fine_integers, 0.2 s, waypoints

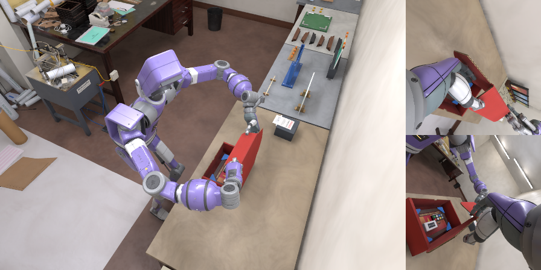R 568 -135 266, 17 52 -84, -50 78 38, 61, tips 15 9 125, 24 84 126, 6 85 125, -10 40 66. L 544 110 226, 10 -99 -6, -51 -10 86, 58, tips 17 -6 125, 23 -79 126, 7 -80 125, -10 -40 64. Base. Camera 707 -748 1269, -28 57 -77, 89 45 1
56767,-13470,26635,-6641,26680,6920,6090,1525,862,12464,2352,8379,12557,628,8525,12517,-992,4036,6618,54377,11039,22646,16101,-3632,4880,5820,1727,-641,12470,2287,-7900,12553,666,-8022,12538,-1010,-4036,6400,0,0,0

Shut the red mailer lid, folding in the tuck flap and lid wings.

56727,-12278,25655,-6624,26695,6904,6204,1536,834,12465,2344,8617,12550,629,8513,12532,-991,4034,6577,54555,11091,22107,16228,-3557,4754,4377,1468,-1206,12476,2350,-8109,12555,669,-8046,12533,-1010,-4016,6333,-8,2,3
